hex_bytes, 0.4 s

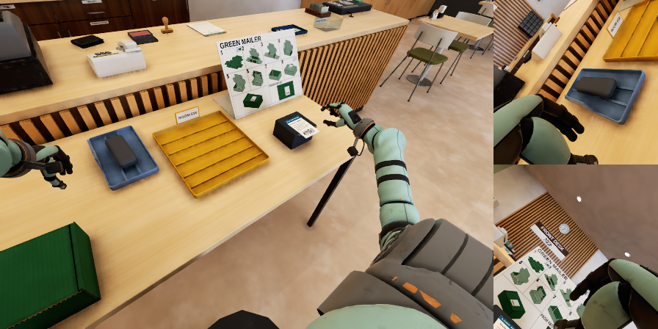R 294 416 621, -48 59 65, -35 -81 48, 17, tips 12 19 104, 13 60 105, 5 37 63. L -376 417 314, 0 100 0, 28 0 -96, 28, tips 13 -19 104, 17 -60 105, 3 -60 105. Base. Head -37 41. Camera 1363, 6 74 67, 100 -8 0

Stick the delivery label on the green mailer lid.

80172B892800800800C89800800800800800800800800800800800800800800800A54800800800800800800800800800800800800800800
